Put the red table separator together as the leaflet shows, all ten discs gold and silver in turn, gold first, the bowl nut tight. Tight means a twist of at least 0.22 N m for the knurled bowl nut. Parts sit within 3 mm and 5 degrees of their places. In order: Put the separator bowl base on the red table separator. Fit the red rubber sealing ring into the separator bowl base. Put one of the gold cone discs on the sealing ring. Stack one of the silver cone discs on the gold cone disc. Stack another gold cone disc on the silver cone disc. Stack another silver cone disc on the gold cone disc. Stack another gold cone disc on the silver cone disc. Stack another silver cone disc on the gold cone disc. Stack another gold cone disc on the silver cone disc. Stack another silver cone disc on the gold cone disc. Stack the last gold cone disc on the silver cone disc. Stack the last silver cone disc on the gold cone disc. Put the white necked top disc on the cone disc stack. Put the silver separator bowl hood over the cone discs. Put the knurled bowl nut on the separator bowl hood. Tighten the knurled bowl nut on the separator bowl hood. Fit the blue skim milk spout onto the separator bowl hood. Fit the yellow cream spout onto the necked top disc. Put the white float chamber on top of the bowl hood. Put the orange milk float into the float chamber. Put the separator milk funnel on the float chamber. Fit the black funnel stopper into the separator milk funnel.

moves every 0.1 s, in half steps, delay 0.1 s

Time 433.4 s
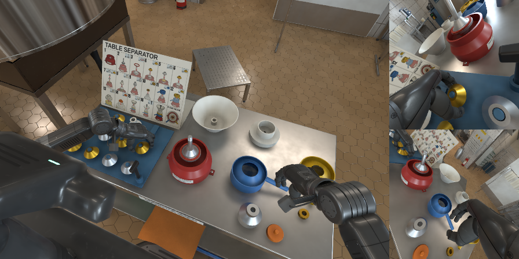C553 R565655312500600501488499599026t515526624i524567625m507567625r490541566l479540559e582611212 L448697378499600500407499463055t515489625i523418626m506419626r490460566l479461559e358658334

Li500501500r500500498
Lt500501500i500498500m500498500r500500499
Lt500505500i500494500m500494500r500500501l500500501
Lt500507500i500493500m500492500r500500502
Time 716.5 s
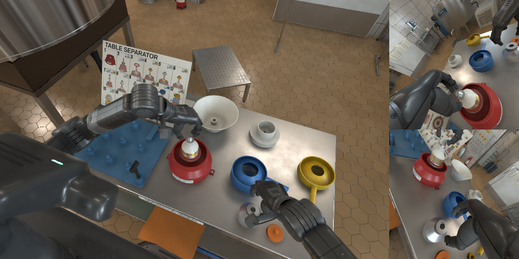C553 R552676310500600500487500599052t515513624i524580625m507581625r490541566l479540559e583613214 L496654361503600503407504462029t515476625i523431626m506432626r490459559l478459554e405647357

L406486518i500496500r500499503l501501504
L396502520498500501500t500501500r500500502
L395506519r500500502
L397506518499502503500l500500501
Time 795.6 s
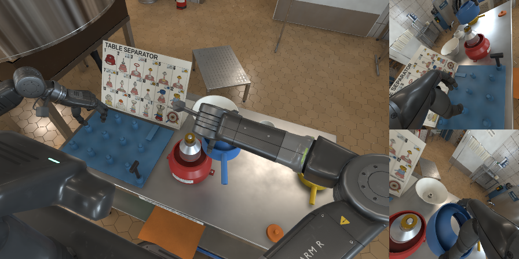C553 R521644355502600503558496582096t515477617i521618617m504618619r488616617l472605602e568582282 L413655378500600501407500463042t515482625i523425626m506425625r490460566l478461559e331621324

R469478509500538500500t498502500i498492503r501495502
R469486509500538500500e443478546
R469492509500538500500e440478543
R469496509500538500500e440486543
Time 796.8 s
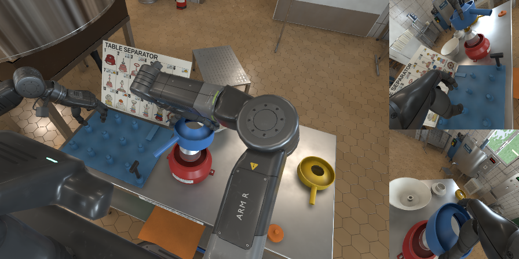C553 R500640361504600500600496509096t516477616i521618617m504618620r488615617l472606601e533577308 L413655378500600501407500463042t515482625i523425626m506425625r490460566l478461559e331622324

R483508505501522502500e470524521
R492506501501512502500e489520511
hold
hold
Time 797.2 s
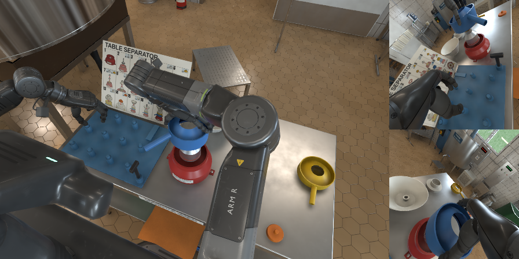C553 R497641363503600500600497495096t516477616i521618617m504618620r488615617l472606601e527582312 L413655378500600500407500463042t515482625i523425626m506425625r490460566l478461559e331622324

hold
R502500499497500497500
R504504500494502496500e493520509
R504520500t496502501i500492503m501492502r502495502
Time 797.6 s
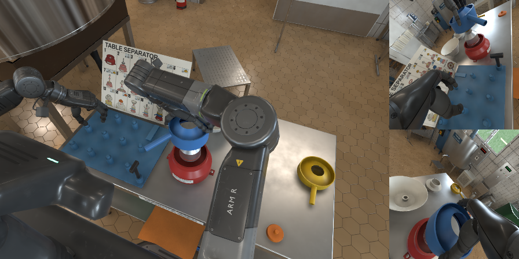C553 R497641363504600499600496495096t516477616i521618617m504618620r488615617l472606601e527582312 L413655378500600501407500463042t515482625i523425626m506425625r490460566l478461559e331622324

R504538498
R501554497e504544514
R501564497e508560514
R501568497e505560513
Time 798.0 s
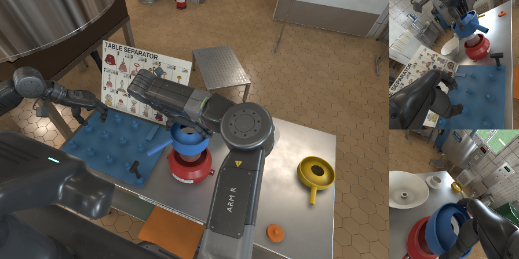C553 R498651363505600497600495494096t515477617i522618617m505618620r488616617l472606601e527589314 L413655378500600501407500463042t515482625i523425626m506425625r490460566l478461559e331622324

R501564497e502556510
R500566496e500564511
R501558497
R502542499
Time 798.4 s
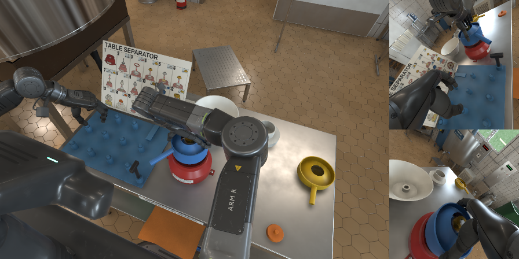C553 R498665363505600497600495494096t515477617i522617617m505618620r488616617l472606601e529602317 L413655378500600500407500463042t515482625i523425626m506425625r490460566l478461559e331622324

R501524497e495526504
R500510496e500516500
R501502497t499502501i498492504r501493502e498508501
hold
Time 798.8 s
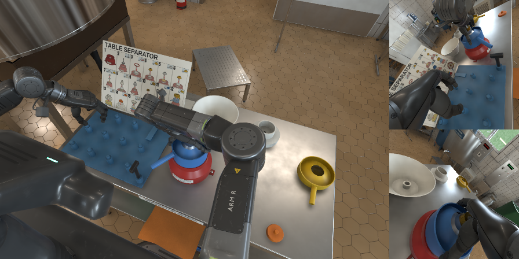C553 R498670363505600497600495494096t515477617i522618617m505618620r488616617l472607601e529608317 L413655378500600501407500463042t515482625i523425626m506425625r490460566l478461559e331622324

hold
Rt500502501i499494503m500494502r501496502
Rt498501501i500498501m500498501r501499501l500501500
Rt497500500i500500499m500501500r500501500
Rt499499499i500501499m500501499r500501499l500501499
Rt504498498i500502498m500502498r500502498l500502498
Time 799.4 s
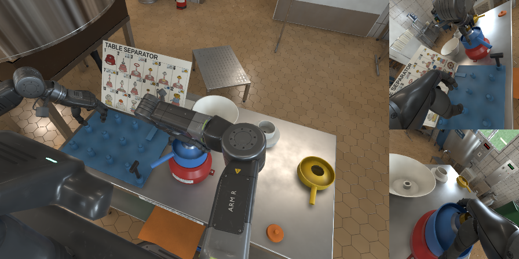C553 R498670363505600498600495494096t515476617i521619617m504619620r488616617l472607601e529608317 L413655378500600501407500463042t515482625i523425626m506425625r490460566l478461559e331622324

Rt504497498i500502499m500502498r500502498l500503498
Rt498495497i500505496m500506495r501503497l500507495
Rt496491491i500509493m500509492r500512490l499512489
Rt496490488i500508492m500508492l498514486
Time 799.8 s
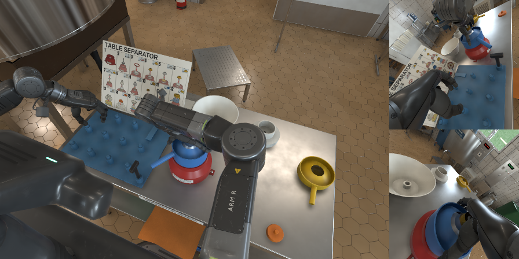C553 R498671363505600497600495494096t518472615i521622614m504622616r488619614l472611597e529608317 L413655378500600501407500463042t515482625i523425626m506425625r490460566l478461559e331622324

Rt499495493
Rt501499499i500501498r500503497
hold
R501494497
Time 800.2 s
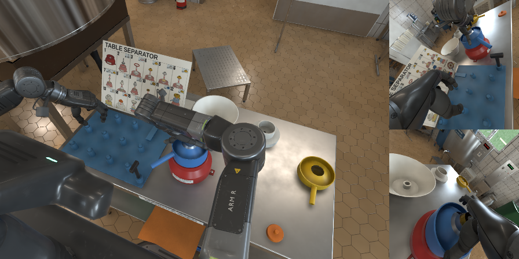C553 R498671363505600497600495494096t514464606i522630607m504630609r488630605l470625584e529609317 L413655378500600501407500463042t515482625i523425626m506425625r490460566l478461559e331622324

R501474497
R501450497e497468499
R503430497e498442494
R511420495500498500500e502424488
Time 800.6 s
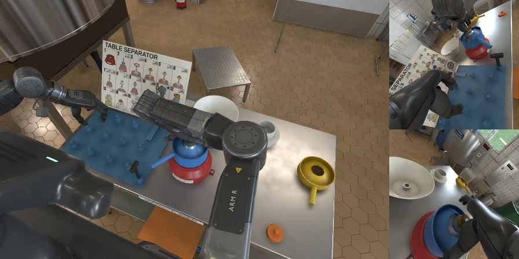C553 R498667363505600497600495494096t515464606i522630607m504630608r488631604l469625584e529605317 L413655378500600500407500463042t515482625i523425626m506425625r490460566l478461559e331622324

R538432493500492500500e521418478
R570450490500488500500e539414464
R597476487500486500500e556424452
R607492487500484500500e566450450
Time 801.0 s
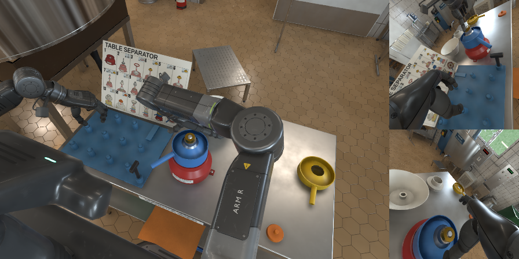C553 R505652362506600498600494499096t515464606i522630607m504630608r488631604l469625584e534589312 L413655378500600500407500463042t515482625i523425626m506425625r490460566l478461559e331622324

R607506485500482500500e577482450
R605516486500482500500e577498450
R603526487500484500500
R599534488500484500500
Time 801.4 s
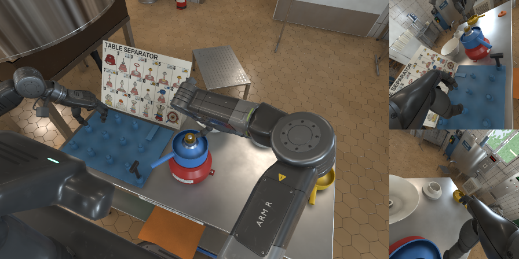C553 R528653360505600499599495512096t515464606i522630607m504630608r488631604l469625584e550582301 L413655378500600501407500463042t515482625i523425626m506425625r490460566l478461559e331622324

R599540486501484502500
R599538486503484501500
R600538486502484499500
R601538487500484500500
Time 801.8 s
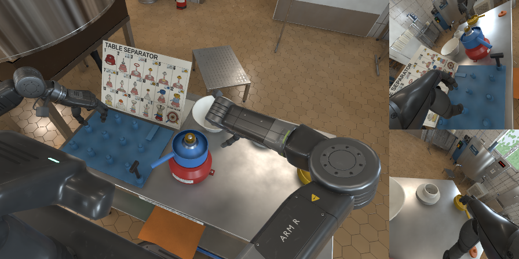C553 R549661357504600500597496524096t515464606i522630607m504630608r488631604l469625584e564587290 L413655378500600501407500463042t515482625i523425626m506425625r490460566l478461559e331622324

R601538487500484500500
R601538487502484499500
R599538486503484501500
R600536486503484501500e539542442 Le500498500
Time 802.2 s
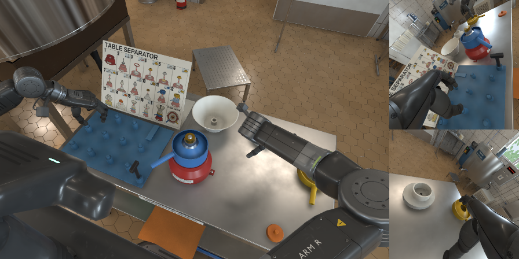C553 R570670355504600500593496536096t515464606i522630607m504630608r488631604l469625584e574593278 L413655378500600501407500463042t515482625i523425626m506425625r490460566l478461559e331621323

R600538486502484499500e531542450
R601538487502484499500e523534458
R599538488503484501500e516524467
R599536488503484501500e516532465
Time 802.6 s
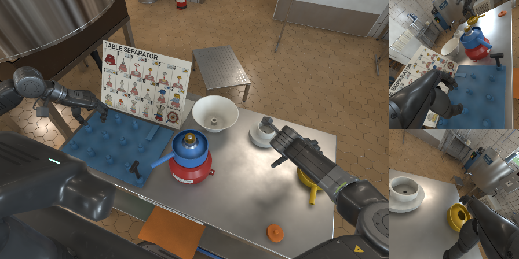C553 R591678352504600501588496547096t515464606i522630607m504630608r488631604l469625584e581601267 L414655378500600501407500463042t515482625i523425626m506425625r490460566l478461559e331621323

R597536487502484499500e512538473
R592536487500484500500e507534482
R570524492503488501500
R548514495503494501500
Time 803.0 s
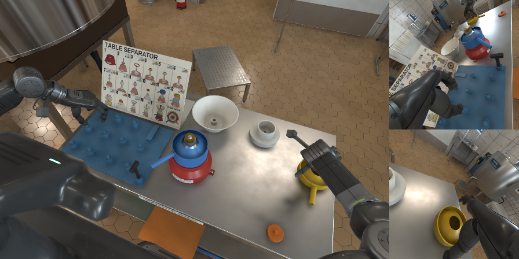C553 R610686350503600501583497556096t515464606i522630607m504630608r488631604l469625584e583608262 L414655378500600501407500463042t515482625i523425626m506425625r490460566l478461559e331621323

R523506499502498499500
hold
hold
hold
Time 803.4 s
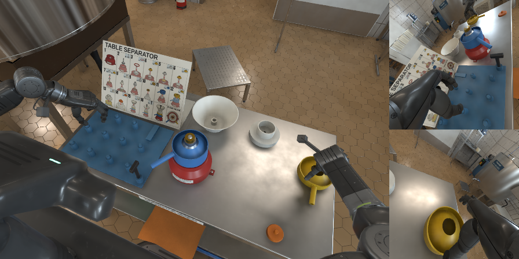C553 R618689349503600502580497560096t515464606i522630607m504630608r488631604l469625584e583610262 L414655378500600501407500463042t515482625i523425626m506425625r490460566l478461559e331621323

hold
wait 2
R497498499
hold
hold
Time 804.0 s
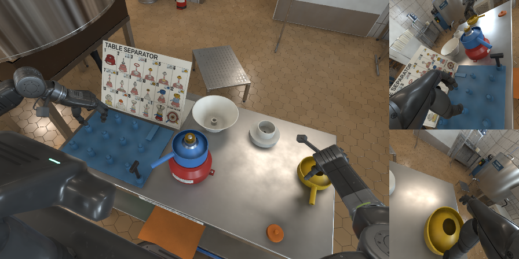C553 R618689349503600502580496560096t515464606i522630607m504630608r488631604l469625584e583610262 L414655378500600501407500463042t515482625i523425626m506425625r490460566l478461559e331621323

hold
R500512500
R500526500
R500534500
R501536502500498500500
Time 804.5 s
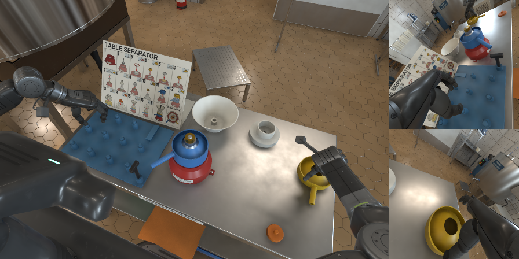C553 R618691349503600502580496560096t515464606i522630607m504630608r488631604l469625584e583612263 L414655378500600501407500463042t515482625i523425626m506425625r490460566l478461559e331621323

R499532503
R500524500
R500512500
hold
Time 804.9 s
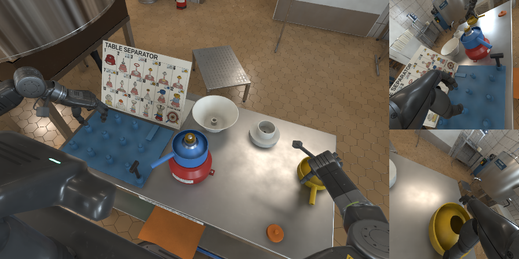C553 R618698350503600502579497561096t515464606i522630607m504630608r488631604l469625584e582615265 L414655378500600501407500463042t515482625i523425626m506425625r490460566l478461559e331621323

R499498498
hold
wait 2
Rt500505505i500495505m500494505r500494505l502495506
Rt500511509i500489509m500488509r500489509l502490511
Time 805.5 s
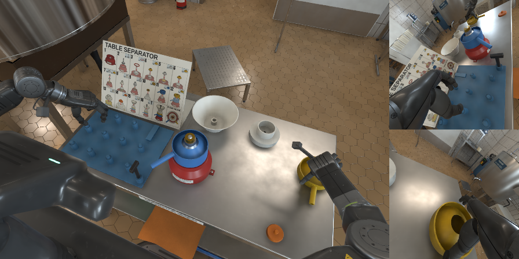C553 R618700350503600502580497560096t515464606i522629607m504630609r488631604l469625584e582616265 L414655378500600501407500463042t515482625i523425626m506425625r490460566l478461559e331621323

Rt500511509i500488509m500488509r499488510l502489511
Rt500510507i500488509m500488509r499488509l501489510
R499502498t500506505i499500500m500499500r500494504l500498502
Rt500500499i499499500r500498501
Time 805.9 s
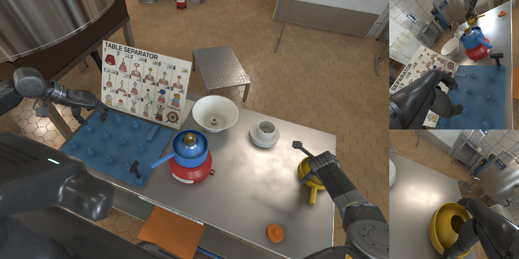C553 R618699350503600502580496560096t516472614i522620616m504620619r487617616l472611598e582616265 L413655378500600501407500463042t515482625i523425626m506425625r490460566l478461559e331621323

Rt499501499i499497500m500499498
Rt499503500i500495502m500497501
Rm500498501r501498500
Rt500506503i500494503m500494503l501497503
